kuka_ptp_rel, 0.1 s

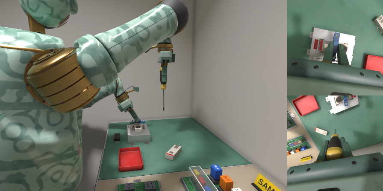R joints 130 9 -112 65 -89 109 -125, 555 -57 309, -4 3 -100, 65 76 0, 29. L joints 52 30 -49 118 78 -107 -119, 504 85 97, 40 -31 -86, -58 -81 3, 13. Torso joints 282. Base. Camera -23 -586 388, 64 74 -19, 75 -66 -3

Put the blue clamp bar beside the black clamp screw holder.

R: GRIP(0.3)
L: PTP_REL {A1 -2.21, A2 1.13, A3 2.25, A4 0.58, A5 -0.89, A6 4.50, A7 -2.89}
L: GRIP(0.0)
